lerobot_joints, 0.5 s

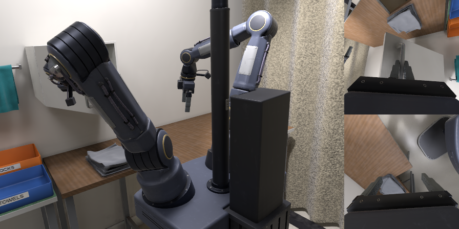R joints 15 -3 26 117 -23 61 -34, 362 -216 361, 18 0 -98, -80 58 -15, 110. L joints -53 -15 -51 111 16 38 -60, 456 205 480, 63 -56 -53, 66 75 0, 12. Torso joints 591. Base. Camera -521 578 665, 75 -60 -28, -64 -77 -6
{"right_j1.pos": 14.5, "right_j2.pos": -3.3, "right_j3.pos": 26.4, "right_j4.pos": 117.0, "right_j5.pos": -22.9, "right_j6.pos": 61.3, "right_j7.pos": -34.2, "right_grip.pos": 100, "left_j1.pos": -53.5, "left_j2.pos": -14.6, "left_j3.pos": -51.2, "left_j4.pos": 110.8, "left_j5.pos": 15.6, "left_j6.pos": 38.1, "left_j7.pos": -59.5, "left_grip.pos": 11, "t1.pos": 591.4, "forward.pos": 0.0, "left.pos": 0.0, "turn_left.pos": 0.0}

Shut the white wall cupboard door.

{"right_j1.pos": 14.5, "right_j2.pos": -3.3, "right_j3.pos": 26.4, "right_j4.pos": 117.0, "right_j5.pos": -22.9, "right_j6.pos": 61.3, "right_j7.pos": -34.2, "right_grip.pos": 100, "left_j1.pos": -56.1, "left_j2.pos": -8.4, "left_j3.pos": -48.0, "left_j4.pos": 112.2, "left_j5.pos": 19.5, "left_j6.pos": 30.9, "left_j7.pos": -56.2, "left_grip.pos": 8, "t1.pos": 591.4, "forward.pos": -0.1, "left.pos": 0.1, "turn_left.pos": 0.0}
